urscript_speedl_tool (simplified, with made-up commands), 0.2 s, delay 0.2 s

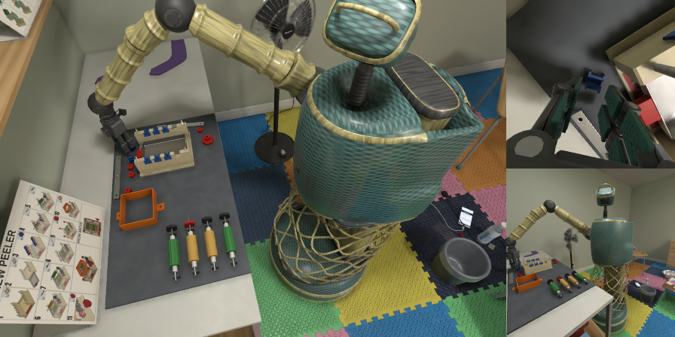R -597 952 843, 0 100 -1, 81 -1 -58, 35. Base. Camera 1012, -3 81 59, 100 4 0

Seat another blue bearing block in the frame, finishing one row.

speedl(in_tool([0.007, 0.003, 0.063, 0.00, 0.00, 0.00]), a=5)
rq_move(176)
set_base([0.000, 0.000, 0.00])
